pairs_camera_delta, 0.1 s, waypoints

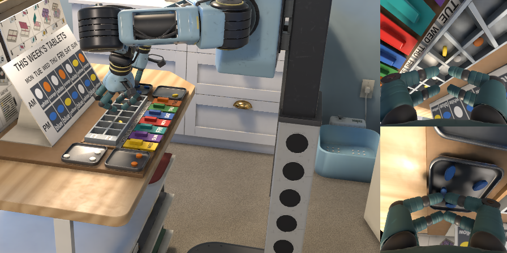R -202 -135 1869, -31 85 42, -3 44 -90, 1, tips 19 -8 109, 19 9 109, -19 7 109, -19 -8 108. L -214 -50 1616, -16 78 60, -86 19 -47, 13, tips 19 15 109, 19 -14 109, -19 -14 109, -19 14 109. Base. Camera 1492, 3 -90 -43

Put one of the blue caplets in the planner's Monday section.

R: position x=+0 y=-6 z=-4 rotation rx=-0.1 ry=-0.2 rz=-0.5 grip=-1 thumb thumb_x=+0 thumb_y=+1 thumb_z=-1 index index_x=+0 index_y=-3 index_z=-2 middle middle_x=+0 middle_y=-1 middle_z=-1 ring ring_x=+0 ring_y=+0 ring_z=-1 | L: position x=+26 y=+37 z=-80 rotation rx=+0.7 ry=+1.3 rz=+1.0 grip=+1 thumb thumb_x=+0 thumb_y=+0 thumb_z=+0 index index_x=+0 index_y=+0 index_z=+0 middle middle_x=+0 middle_y=+0 middle_z=+0 ring ring_x=+0 ring_y=+0 ring_z=+0 | base forward=+1 left=+0 turn_left=+0.0
